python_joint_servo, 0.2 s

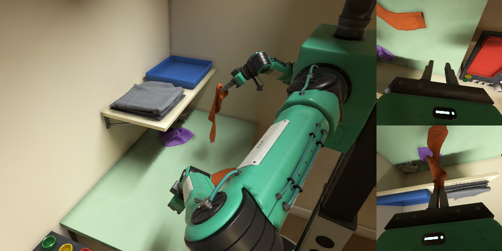R joints 32 46 -48 144 22 -93 57, 474 -175 438, 69 12 -72, -17 99 0, 4. L joints 66 87 -115 130 -152 36 -105, 377 381 250, 42 -16 -90, 0 98 -17, 30. Torso joints 919. Base. Camera 63 836 953, 43 -71 -56, -85 -53 2
right.servo_j([0.564, 0.806, -0.841, 2.512, 0.384, -1.623, 0.997])
right.gripper.move(0.004)
left.servo_j([1.150, 1.518, -1.999, 2.265, -2.656, 0.628, -1.831])
left.gripper.move(0.030)
torso.move(0.919)
base.move(0.000, 0.000, 0.000)

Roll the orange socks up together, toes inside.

right.servo_j([0.591, 0.780, -0.826, 2.494, 0.498, -1.665, 0.984])
right.gripper.move(0.005)
left.servo_j([1.150, 1.517, -1.999, 2.264, -2.656, 0.628, -1.832])
